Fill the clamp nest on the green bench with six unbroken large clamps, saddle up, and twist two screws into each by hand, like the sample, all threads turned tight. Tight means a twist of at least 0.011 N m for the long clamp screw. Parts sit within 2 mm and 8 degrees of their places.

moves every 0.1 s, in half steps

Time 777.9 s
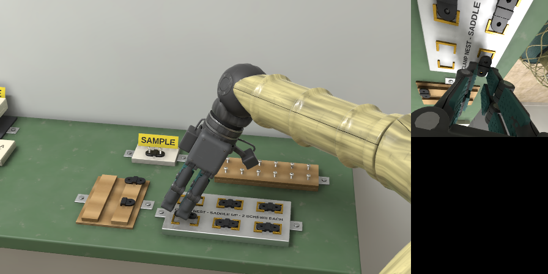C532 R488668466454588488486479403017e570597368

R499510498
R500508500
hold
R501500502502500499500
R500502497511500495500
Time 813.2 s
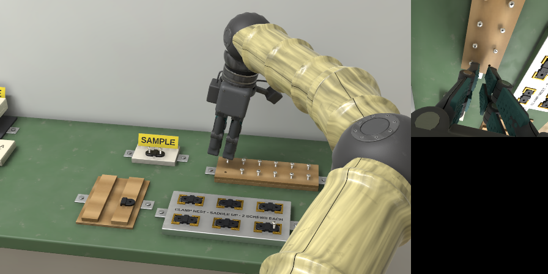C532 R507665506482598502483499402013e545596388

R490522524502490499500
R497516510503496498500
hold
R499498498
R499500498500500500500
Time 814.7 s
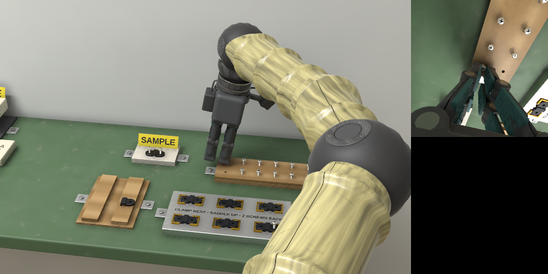C532 R506671509483599502487500401007e542600391

hold
hold
R498498501500500500497
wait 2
R500500500
R500498500
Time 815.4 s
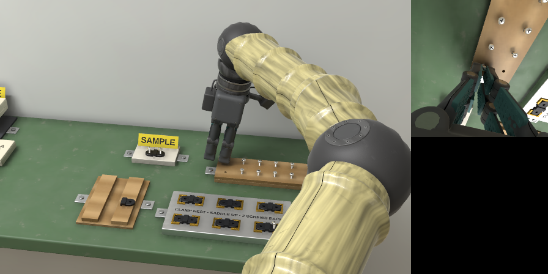C532 R506671509483599502487500401006e542600391

R500486500500498500500
R501472494500494500500
R506462474500480500500e523486484
R511462447500464500500
R519476417500446500500
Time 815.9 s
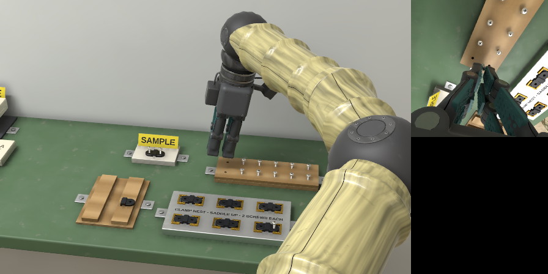C532 R508664502483599499507500400006e546597388

R524488394498434501500
R529498377498424501500e587494426
R536498372498418501500e585498423
R535500375497418502500e575496423
R534500384497420502500e566498427
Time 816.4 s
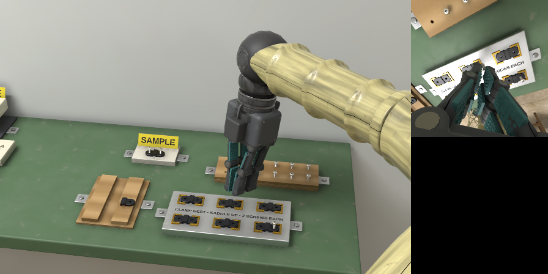C532 R516663470488599489570501429006e568593368

R529502400497428500500e552502440
R526504420497438500500e541504451
R517512445497454500500
R509520469498472501500
R505520486498486501500
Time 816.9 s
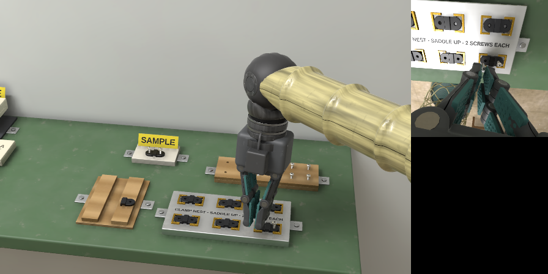C532 R521666455494599485593500464006e578594357

R502512496
R500504500
hold
hold
R501502502498500494500
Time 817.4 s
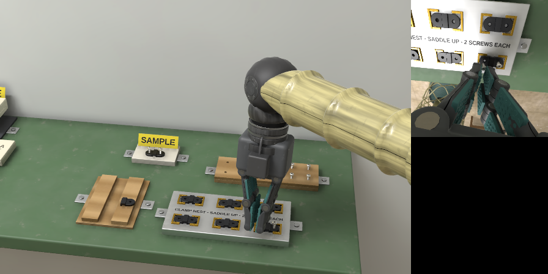C532 R522667454494599484594500465006e578595357

R501504504499500488500
R498504504
hold
hold
hold
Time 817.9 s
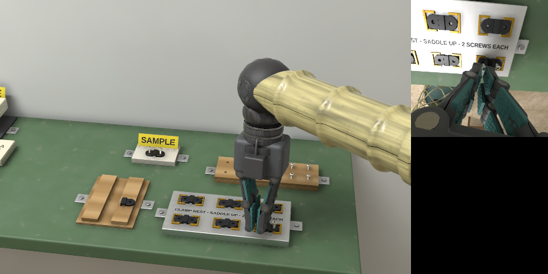C532 R522668455499599484594495465006e576593358

R500500500
hold
hold
R500502500
R497504500
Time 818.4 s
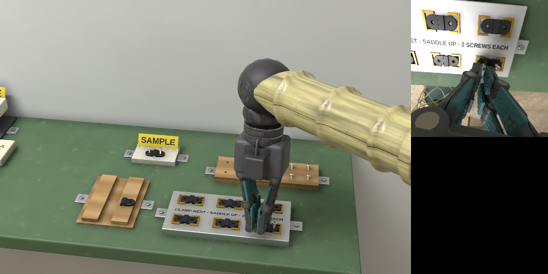C532 R522668455499599484594495465006e577593358

R499506498
R500506500
hold
hold
hold
hold
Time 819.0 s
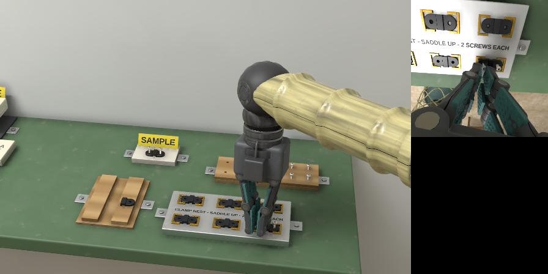C532 R522669455499599483594495465006e577594358

R494500502501544504500e509510491
R490500507501588509500
R490500510503604508500e516500478
R489502513502604503500e511492482
R491502514500606500500e509486481
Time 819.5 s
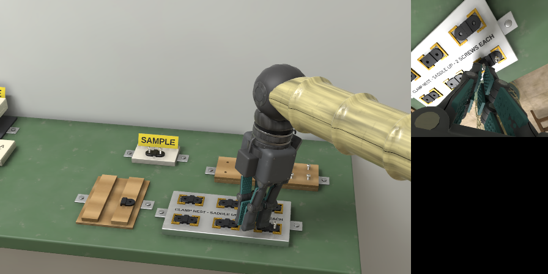C532 R519669457484598493540500408006e579594354

R493502515500606500500e505480484
R498502514500604500500e504478485
R501502514500602500500e501474487
R503502515500600500500e497470490
R507502512502596499500e494468495
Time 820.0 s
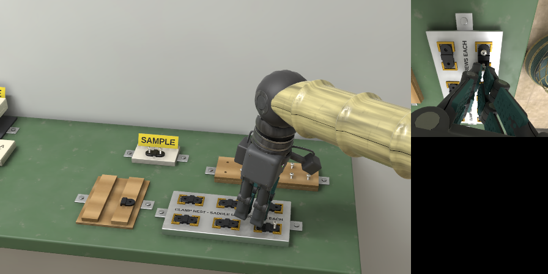C532 R520669461485598508450500414006e580587351

R508502511500596497500e490466497
R510502510499596498500e486462501
R510502507500586500500e484462502
R508502504500570500500e487468499
R503502500500524500506
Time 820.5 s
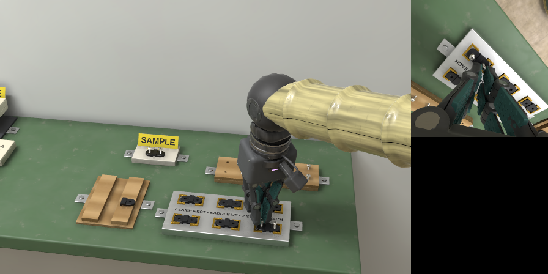C532 R522669463495599516405500470007e576578351

R493502498500462500500
R488500494500420500500e516536498
R489498491500404500500e517544500
R489500488500402500500e514542502
R489498488500402503500e509538506
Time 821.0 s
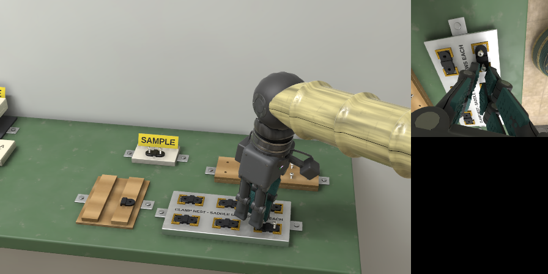C532 R520669461485599508451500413012e579585351

R492498486500400503500e506534508
R497500485500398500500e501530512
R499500486500396500500e498526514
R501500484500396500500e496524515
R504498485500396500500e495520516
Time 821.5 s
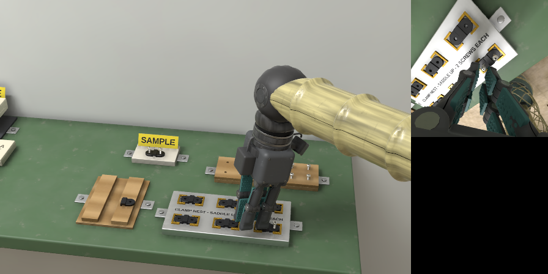C532 R520669457485599493542500409012e580593353

R507500485498398501500e493518518
R509498491498414501500e492510516
R506500495500442500495e494504509
R498500501500506500500e500500500
R490500507500570500500e504492492
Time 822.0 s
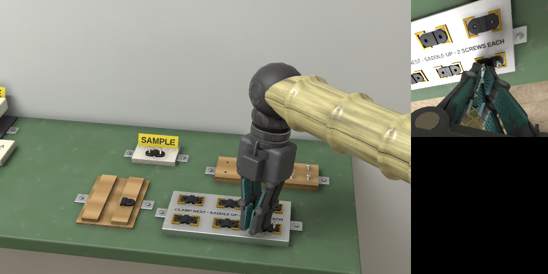C532 R520669456488598487573500431007e579596356

R491500511500600500497e508486484
R492500513502606499500e507482482
R493500515502606499500e505480484
R496500515500602500500e502476486
R501500514500600500500e501472487
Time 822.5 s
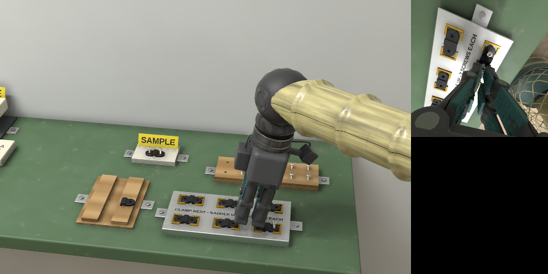C532 R519669460483599502486500401006e580590352

R505500514500598500500e497472492
R507500512500598500500e496468491
R508500511500596500500e489464498
R510500510499596498500e486462501
R510500507499588498500e484464502
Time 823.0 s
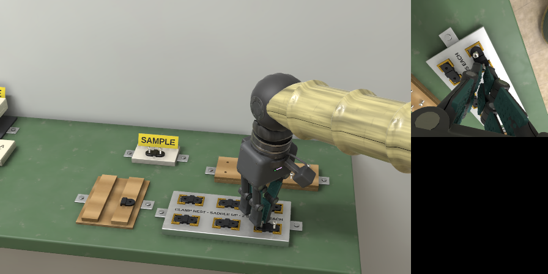C532 R521669463491599514414500449006e578581350

R511500505500574500500e485468503
R504500502500528500506e494486502
R493500498500464500500
R488500494500418500500e514536499
R489498491500404500500e518544497
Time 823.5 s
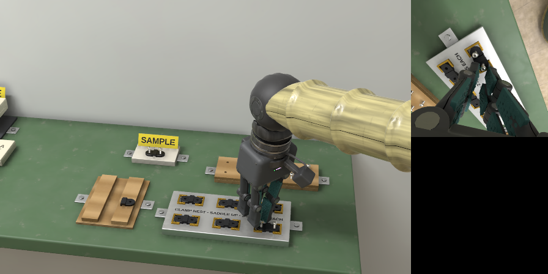C532 R521669462489599513424500436012e578581350

R490500490501404502500e514542502
R489498488501402502500e509536506
R492500486500400500500e506534508
R497500485500400500500e503532510
R499500486500396500500e499528513
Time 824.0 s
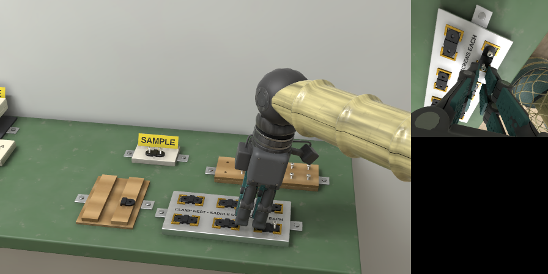C532 R519669459483599499504500400013e580591352

R501500484498394501500e496524515
R504498485498394501500e493520518
R507500485500398500500e493514515
R507500490500414500500e492510516
R506500495500444500495e496506508
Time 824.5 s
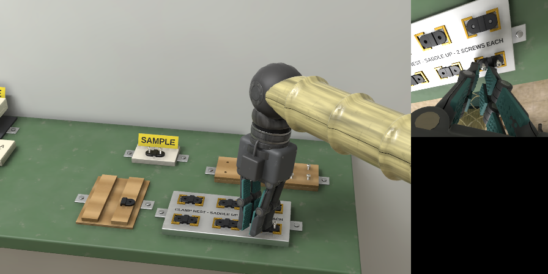C532 R521669455490598486579500439013e579595356

R498500501500508500500
R491500509500570500500e506492488
R491500511500600500497e508488484
R492500513499604498500e507486485
R493500515499604498500e504478485
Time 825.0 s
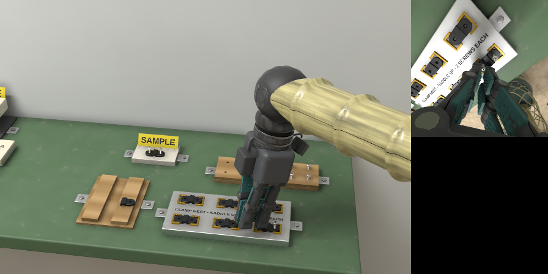C532 R519669458483599495523499403007e580593354

R496500515500602500500e504478485
R501500514502600499500e502474486
R503500515502600499500e499468486
R505500514500598500500e494466492
R508500511500596500500e491464494
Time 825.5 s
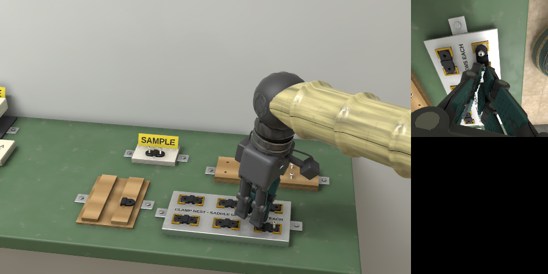C532 R520669462486599511436500423006e579586351

R511500509500596500500e486460498
R510500507500588500500e484462502
R509500506499572498500e485468503
R504500502499528498506e494488502
R493500498500464500500
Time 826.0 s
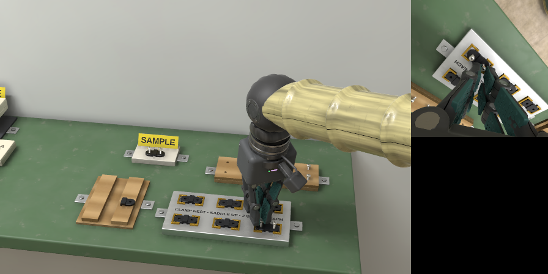C532 R522670463494599516406500465012e576578351

R488500494500420500500e518536494
R489498491500404500500e519546499
R490500490501402502500e514542502
R489500488501402502500e510534503
R492498486500400500500e504532509
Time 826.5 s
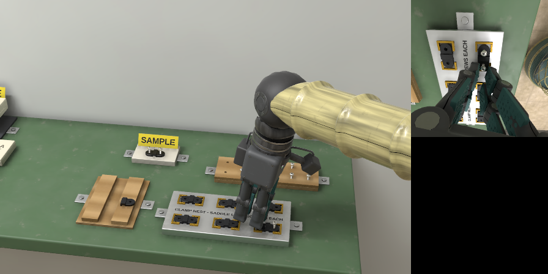C532 R519669460484599506468500405013e580587351

R497498485498400501500e501530512
R499500486498396501500e499528513
R501502484500396500500e496524515
R504500485500396500500e493518518
R507500485498398501500e491516519
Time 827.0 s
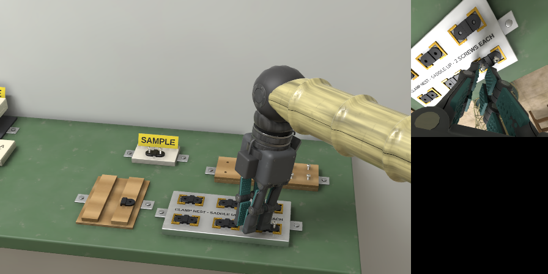C532 R520670456486598489559499419013e580594354

R509498491498414501500e492510516
R508500494500436500500e496506508
R503500498500464500500
R499500498500488500500
R499498498500498500500
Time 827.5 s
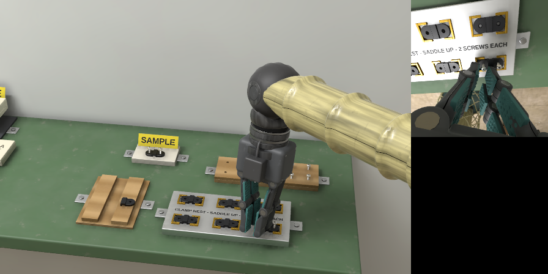C532 R521670455491598485585500448013e578596357

hold
R498498501500508500494
R494500505500544500500
R490500510500582500500e506492488
R491502511502602499500e510492483
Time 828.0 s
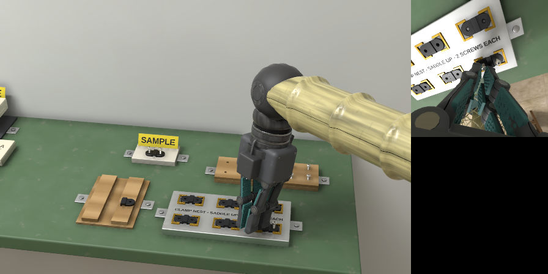C532 R520669456486598490558500419007e579594355

R492502513502604499500e508488484
R496500515500604500500e505480484
R496500515500602500500e502476486
R501500514500600500500e501474487
R503500515500598500500e497470490
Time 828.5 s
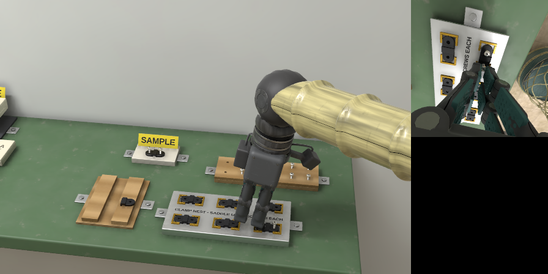C532 R519669460484598505468500405007e580589351

R507502512500596500500e494468495
R508502511499596498500e491462494
R510502510499596498500e487462499
R510500507500588500500e486464501
R509500506500572500500e486468501
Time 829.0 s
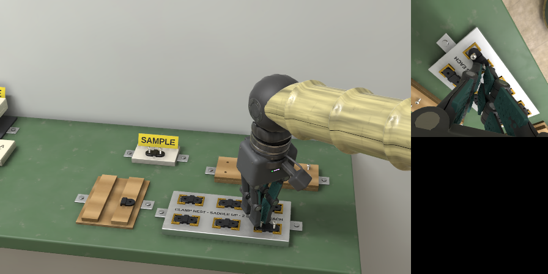C532 R522670463493599516408499461007e577580351

R504500502500528500505e494490502
R495500496500464500500
R488500494500420500500e518538497
R489498491500406500500e517542500
R490500490501404502500e514542502
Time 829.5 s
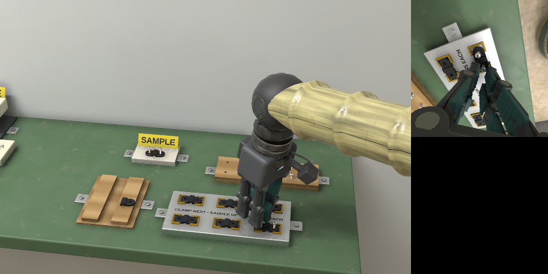C532 R520669462487599511436500423012e579584350

R489500488501402502500e508536507
R492500486500400500500e504534509
R497498485500398500500e501530512
R498500484500396500500e499526513
R501500484498396501500e496522515
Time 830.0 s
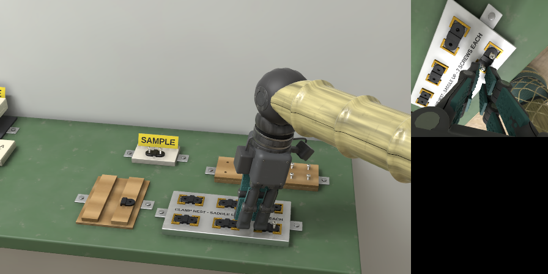C532 R519670458484599496524500403012e580592353

R505498486498396501500e493518518
R506500488500398500500e493516515
R507498490500414500500e494510512
R507500492500442500495
R498502501500508500500
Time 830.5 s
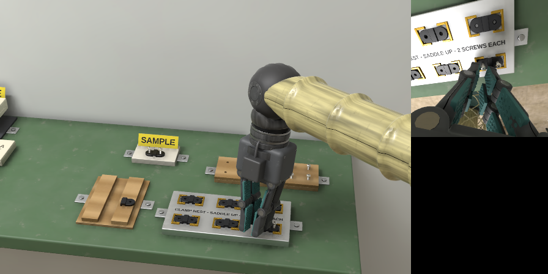C532 R521670455490599486581500442008e579596356

R491500509500570500500e504494492
R491500511500600500500e508494487
R493500515500606500500e507486485
R495500516500604500500e505478484
R496500515500602500500e504476485
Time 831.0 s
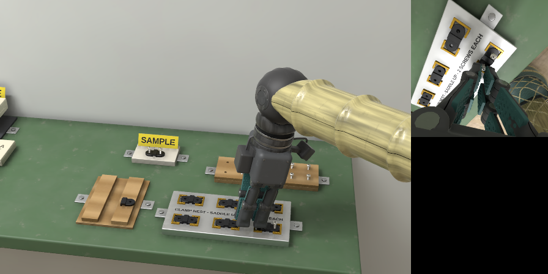C532 R519670459483598499504500400007e580592353

R499500513500600500500e501472487
R505500514500598500500e497470490
R507500512500596497500e494468492
R508500511500596497500e491464494
R510500510500596500500e486460501
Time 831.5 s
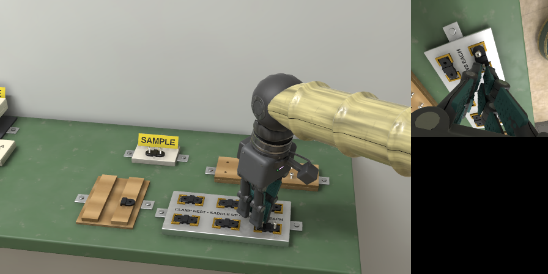C532 R521670462489599513424500435007e579584350

R510500507500588500500e486462501
R509500506500574500500e485468503
R503498500500528500505e494488502
R493498498500464500500
R488500494500422500500e516538498
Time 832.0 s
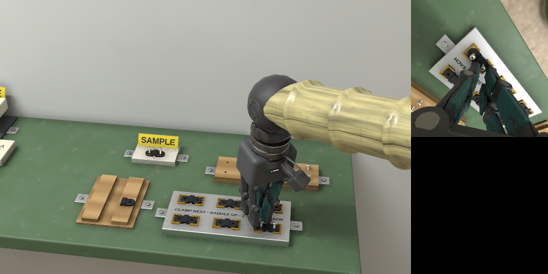C532 R521670463492599515413500451012e577579351

R489500491500408500500e517544500
R490500490500404500500e512540503
R489498488501402502500e509538506
R492500486500402503500e506534508
R497500485498400501500e501530512
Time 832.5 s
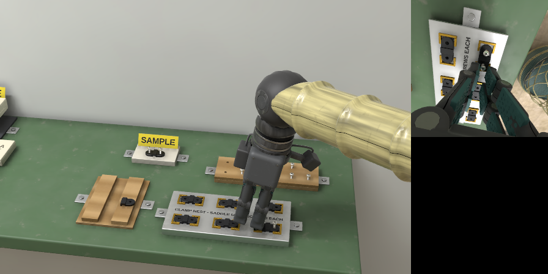C532 R519670460483598502484500401012e580589351

R499500486500398500500e498526514
R501500484500396500500e496524515
R504498485500400500500e495518516
R503500488500418500500e495514514
R504500495500440500500
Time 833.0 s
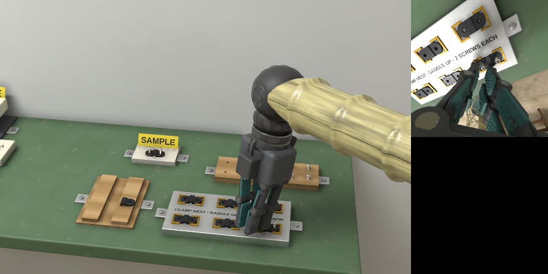C532 R520670456487599489563500423012e579595355

R503500498500468500500
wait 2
R500500500500500500500
hold
R498500501500504500500
R495500504500530500500
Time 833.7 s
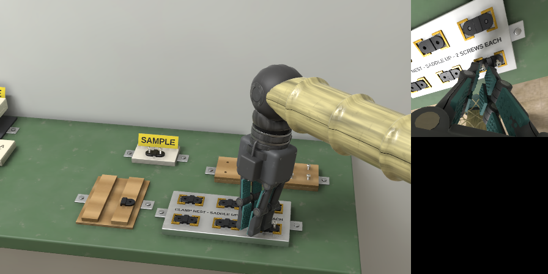C532 R520670456488598488569500428012e579595355

R495498506500556500500e504494492
R495498506500556500500e506498491
R496498505500544500488
R498500504500524500500
R498498501
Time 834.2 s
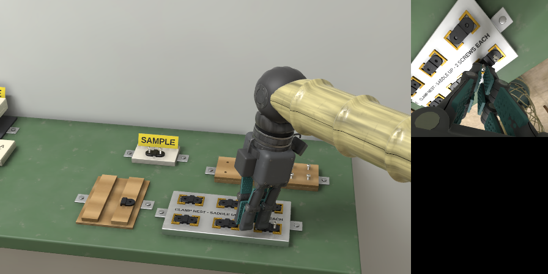C532 R519670457484598493536500407006e580593354

hold
R498500501500506500500
R496500505500536500500
R497500510500568500500e503486490
R499500513500584500500e503484488
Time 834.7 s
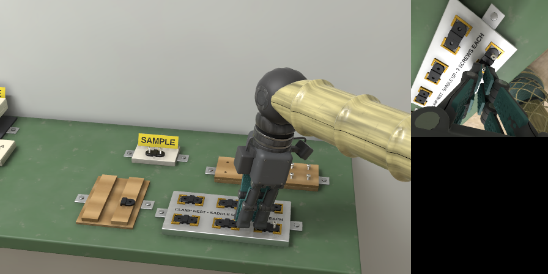C532 R519670458483598498510499401006e580592353

R499500513502586499500e502480489
R501500512500576497500e499478491
R503500508500566500500
R504500505500552500500
R502500503500538500500
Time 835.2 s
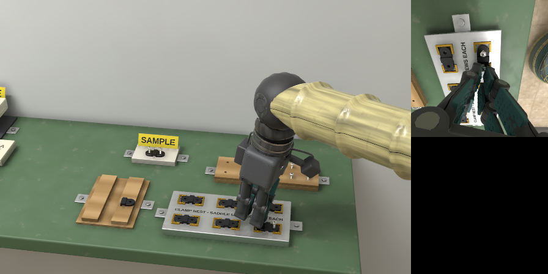C532 R520670461485598509448500415006e580586350

R501500502500522500500
hold
hold
R500500500499500498510
R500500500499500498506
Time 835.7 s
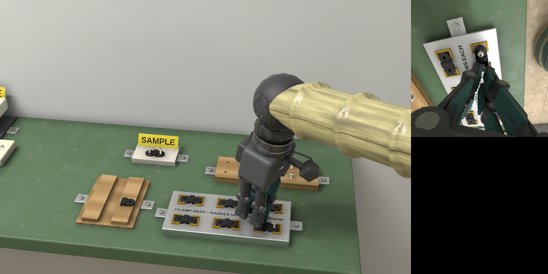C532 R520670462486599510440500420007e579585350

hold
hold
R498498501
R498486501500498500500
R496472505500492500500e500500500
